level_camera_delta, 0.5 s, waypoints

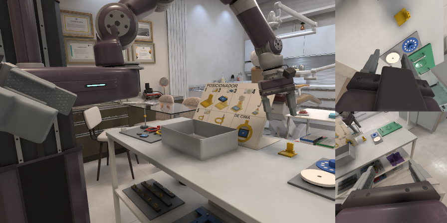R -119 29 206, 83 50 25, 26 4 -96, 94. L 370 144 669, 19 98 -8, 97 -20 -17, 63. Base. Camera 320, -1 17 98, 100 4 0

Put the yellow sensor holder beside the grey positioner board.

R500500500 L569561568540563493484 B500500499
